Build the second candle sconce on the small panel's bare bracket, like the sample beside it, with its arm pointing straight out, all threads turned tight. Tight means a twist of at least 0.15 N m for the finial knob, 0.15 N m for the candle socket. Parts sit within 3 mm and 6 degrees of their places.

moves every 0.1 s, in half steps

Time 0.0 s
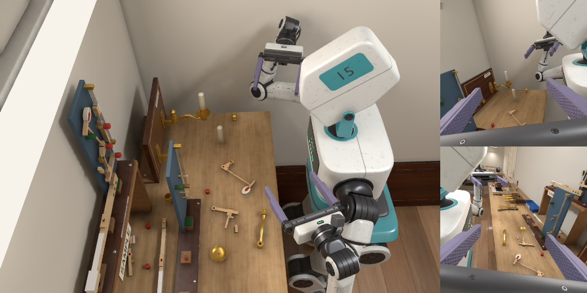C550 R531740506475529408404502526128e525792567 L533738413464507593593505536128e563808343

hold
R500496500 L500496500
R500486500e500486500 L500486500e500486500
R500472500e499474498 L500472500e501474502
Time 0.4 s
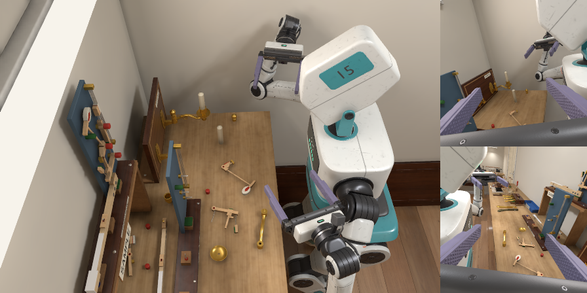C550 R531737506475529408404502526128e525790567 L533735413464507593593505536128e563806342

R500462500e500462500 L500460500e501462502
R500452500e499452502 L500452500e499452496
R500448500e499448504 L500450500e500448494
R500452500e499452502 L500452500e501452496
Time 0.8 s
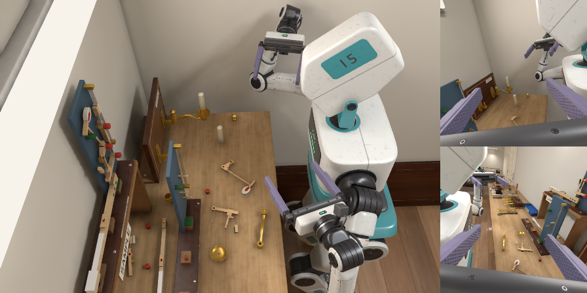C550 R531727506475529408404502526128e525780568 L533725413464507593593505536128e563796341

R500458500e500458500 L500456500e499456498
R500460500e500460500 L500460500e498460501
R500460500e500460500 L500460500e500462500
R500460500e500460500 L500460500e500462500
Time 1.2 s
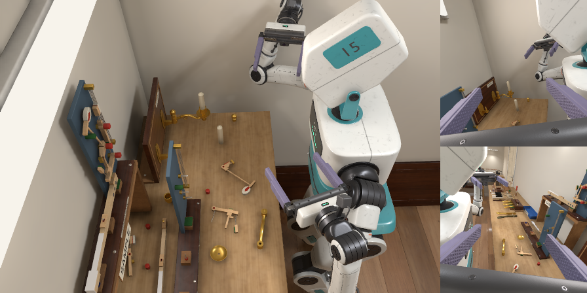C550 R531718506475529408404502526128e524771568 L533716413464507593593505536128e563787341

R500460500e500462500 L500462500e501462502
R500460500e500462500 L500462500e501462502
R500462500e500462500 L500462500e501462502
R500462500e500462500 L500462500e500462500
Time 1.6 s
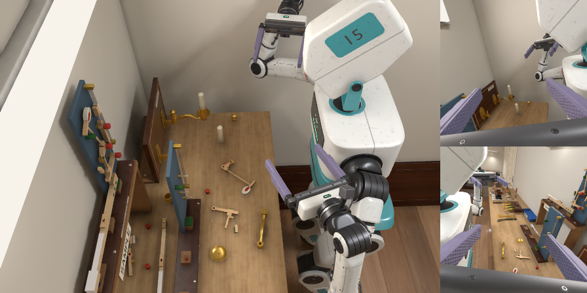C550 R531709506475529408404502527128e525762568 L533707413464507593593505536128e563778341

R500464500e500464500 L500464500e501464502
R500470500e501472496 L500470500e500472508
R500484500e502484493 L500484500e501484510
hold
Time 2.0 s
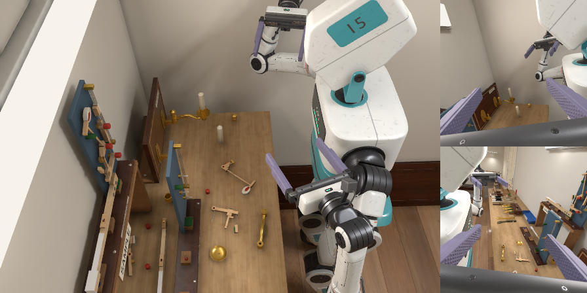C550 R531704506475529408404502527128e525756567 L533702413464507593593505536128e563772343

hold
L500498500
hold
hold
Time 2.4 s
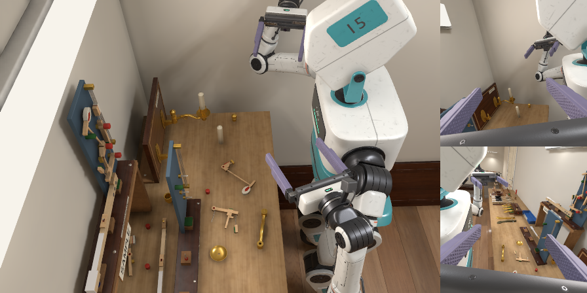C550 R531704506475529408404502526128e525756567 L533702413464507593593505536128e563772343

B497500502
B490500507
B479500515
B467499524
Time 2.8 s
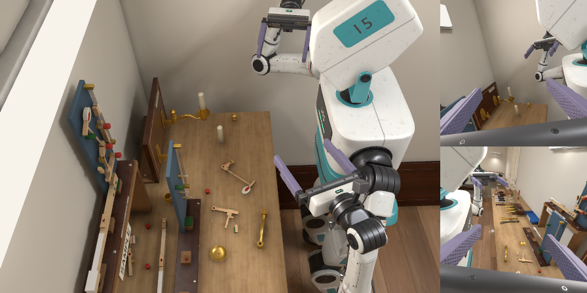C550 R535704504478529407403502523128e527756565 L540702411461507592592504539128e570772342

B457499531
B448498537
R502498499 B442498542
B438497545
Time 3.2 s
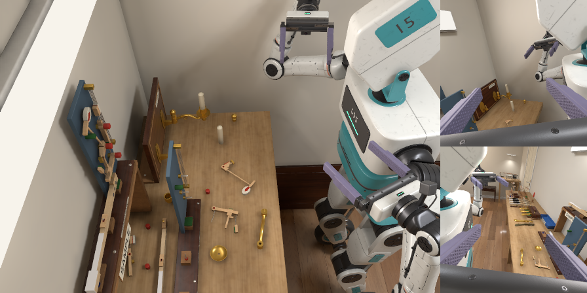C550 R555704498489529405401502512128e538756558 L571702406450507587587505549128e605772341

L502500499 B435497547
B434497547
B436497546
B440498544
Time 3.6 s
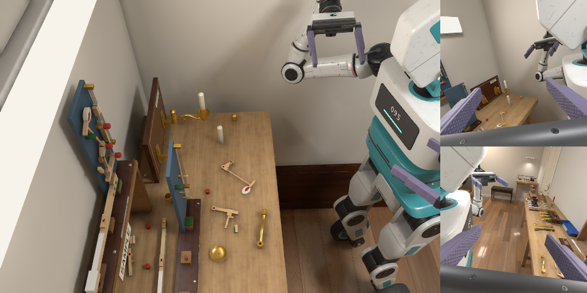C550 R579704494503529404400502498128e553756551 L608702406438507579579505561128e651772346

B445498541
L498500501 B452498535
B461499528
B471499521
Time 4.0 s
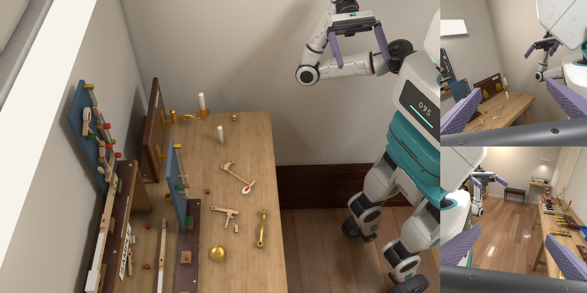C550 R596704493512529405401502488128e565756547 L634702408431507572572505569128e685772354

B482500514
L496500499
B506500505
R496502499 B517500512
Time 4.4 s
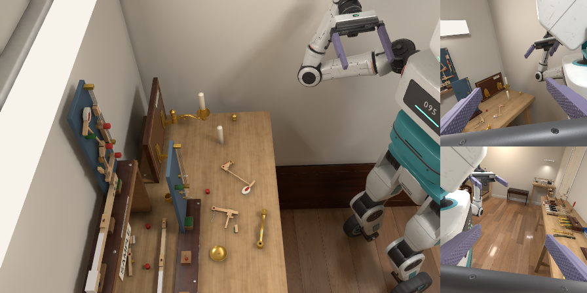C550 R597704492515529405401502485128e567756546 L636702408429507570570505571128e692772356

B528501522
B539501530
B548501538
B555502544
